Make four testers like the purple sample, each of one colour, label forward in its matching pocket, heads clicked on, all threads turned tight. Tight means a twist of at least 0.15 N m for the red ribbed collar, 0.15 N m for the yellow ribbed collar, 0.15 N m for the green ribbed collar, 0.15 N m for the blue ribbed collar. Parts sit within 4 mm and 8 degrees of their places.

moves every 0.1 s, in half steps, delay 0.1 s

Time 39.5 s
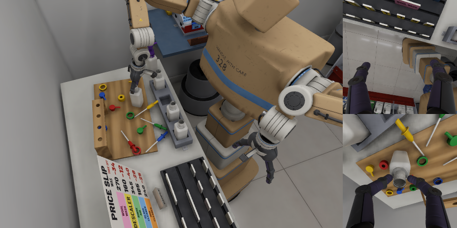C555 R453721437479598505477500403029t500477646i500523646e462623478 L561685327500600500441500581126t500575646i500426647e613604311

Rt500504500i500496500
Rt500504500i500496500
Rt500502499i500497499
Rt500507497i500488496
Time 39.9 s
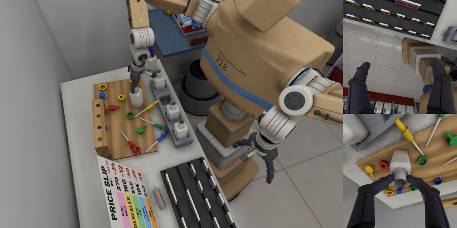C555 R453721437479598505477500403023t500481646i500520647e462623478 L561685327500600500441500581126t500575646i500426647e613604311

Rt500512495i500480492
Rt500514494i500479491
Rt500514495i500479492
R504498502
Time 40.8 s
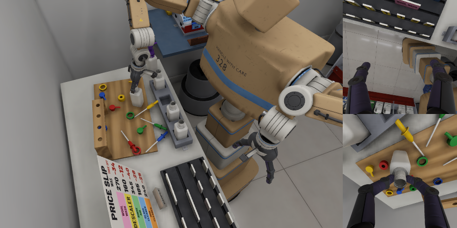C555 R453721437479598505477500403019t500482645i500518646e462623478 L561685327500600500441500581126t500575646i500426647e613604311

R502480501
R504462500501494498500
R513448499504472495500
R520446500509450493500
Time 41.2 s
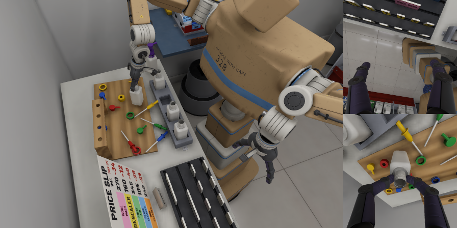C555 R455714437481598505490503401019t500482645i500518646e463619480 L561685327500600500441500581126t500575646i500426647e613604311

R520458500510444491500
R520472498508442491500e512478503
R524480500509430489500
R530480500512416488500
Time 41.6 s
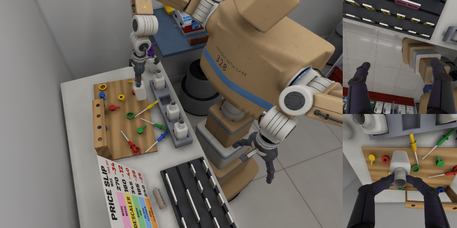C555 R459708437485599504532508406019t500482645i500518646e466614482 L561685327500600500441500581126t500575646i500426647e613604311

R530482500510414487500
R527486498508420486500
R526490500507426488500e505490498
R526492500505428489500e506490496
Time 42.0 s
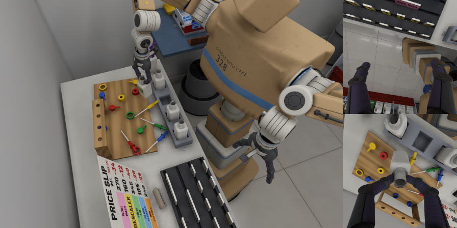C555 R465706436493600503580508441019t500482645i500518646e467612482 L561685327500600500441500581126t500575646i500426647e613604311

R529492499503420488500e504494500
R532492501504408486500e503496499
R528494501503418488500e503496499
R523496501500430489500e501498498
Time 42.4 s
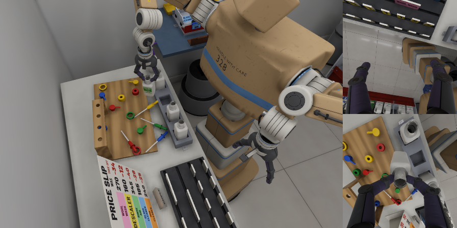C555 R471705436500600503600500503019t500482645i500518646e468611483 L561685327500600500441500581126t500575646i500426647e613604311

R525496502498426488500e500498500
R529496504497414488500e501500498
R529498504497414488500e501500498
R527498503497420488500e500500496
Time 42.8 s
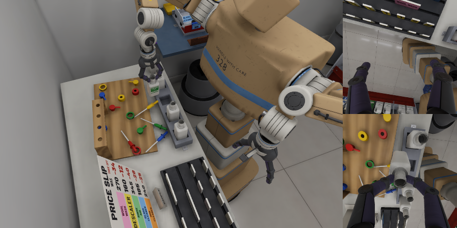C555 R476704436506600503584493554019t500482645i500518646e468610483 L561685327500600500441500581126t500575646i500426647e613604310

R524500504496428489500e500500496
R524502504494430489500e497506497
R529506504493418486500e487520499
R533510505489404484500
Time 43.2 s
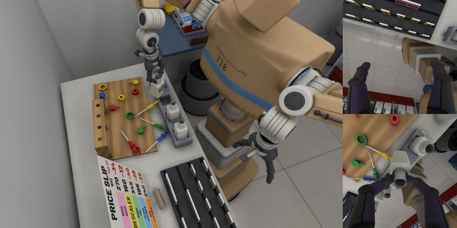C555 R482705437513599505542490590019t500482645i500518646e467612483 L561685327500600500441500581126t500575646i500426647e613604311

R533514505486396483500
R530514506485404485500
R524512504488426488500
R516508503492454492500
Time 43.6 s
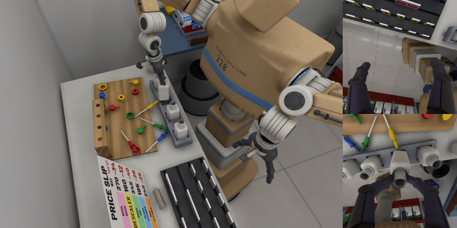C555 R488709437520598507475498597019t500482645i500518646e465615482 L561685327500600500441500581126t500575646i500426647e613604311

R508502501495478496500
R504498502
R501498503500500500500
hold
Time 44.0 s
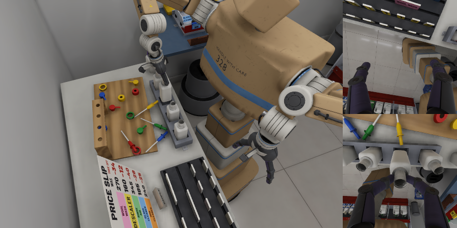C555 R489709438521598507465501594019t500482645i500518646e465615481 L561685327500600500441500581126t500575646i500426647e613604311

hold
R504510502504498502500
R504524502506496502500
R504538502504496502500e494516469
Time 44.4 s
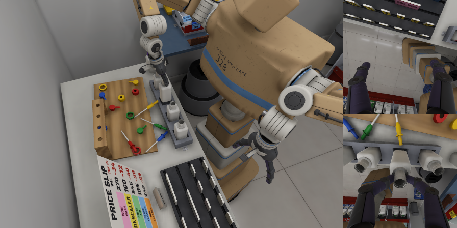C555 R489712438520598510464498593019t500482645i500518646e464617478 L561685327500600500441500581126t500575646i500426647e613604311

R502546501
R501542503
R501532503500500500500t500510497i500484494
R501520503t500503499i500494498e490526493
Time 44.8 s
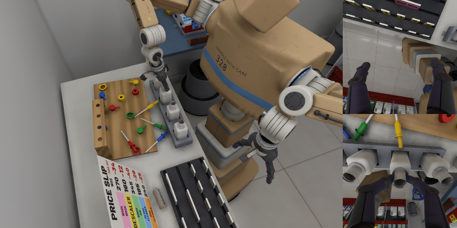C555 R489721438520597511463497593020t500482645i500518646e462622474 L561685327500600500441500581126t500575646i500426647e613604311

R501510503t500499500i500501500e494516498
Rt500497500i500503500e498506499
Rt500495500i500505500
Rt500491500i500508500
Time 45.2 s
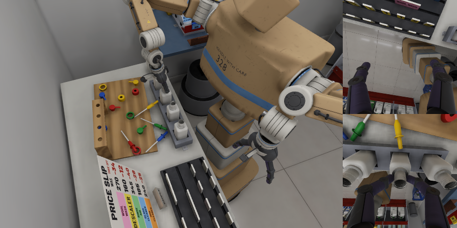C555 R489723438520597510463498593028t500477646i500522646e462624474 L561685327500600500441500581126t500575646i500426647e613604311

Rt500493500
hold
R502494501
R500480500
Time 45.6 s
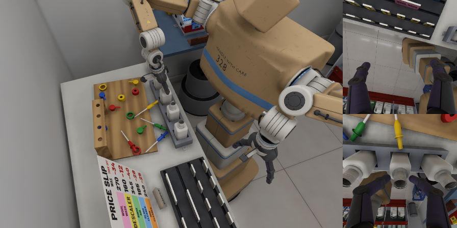C555 R489723438520597510463498593040t500472646i500528646e462624474 L561685327500600500441500581126t500575646i500426647e613604311

R492462499500502500500
R472444503501512503500
R450436509502526505500t500493500i500506500
R417454525502550510500t500491500i500508500
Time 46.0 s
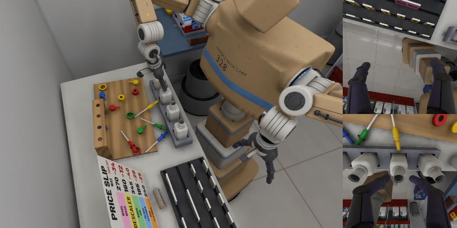C555 R480711438518598508477496597045t500468646i500531646e464618480 L561685327500600500441500581126t500575646i500426647e613604311

R394482539502570512500
R380500546501582513500e499516563
R377508547501586513500e499520552
R377516547500588511500e494538545
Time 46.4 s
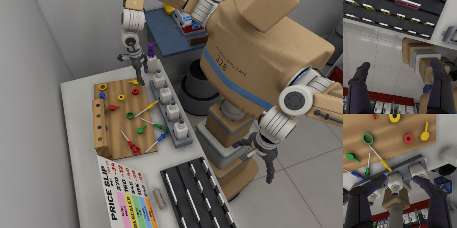C555 R458711446514599500529496596056t500463646i500536646e464620495 L561685327500600500441500581126t500575646i500426647e613604310

R379528548498590510500e489550536
R383542545497590507500
R388552543495586507500e486556512
R393560541494586504500e485568504
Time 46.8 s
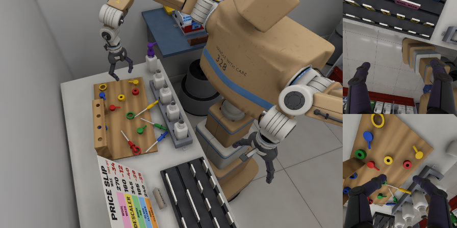C555 R433719455507599491581500559056t500463646i500536646e462631501 L561685327500600500441500581126t500575646i500426647e613604310

R393568541493588501500e483572493
R398570541491584501500e485562474
R405564538489578500500e487556464
R430546526491558501500e487550464
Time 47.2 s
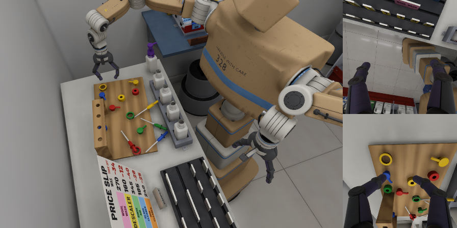C555 R411733464501598482600500502056t500463646i500536646e458644496 L561684327500600500441500581126t500575646i500426647e613604310

R456530516496538500500
R482512507497518501500
R497502503
hold
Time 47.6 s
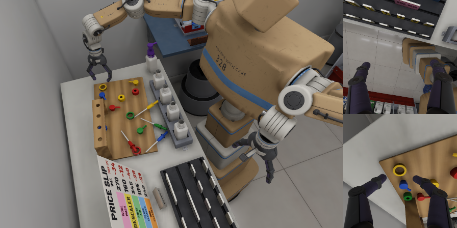C555 R404738466498598479599499484056t500463646i500536646e457649493 L561684327500600500441500581126t500575646i500426647e613604311

hold
hold
hold
R503498497
hold
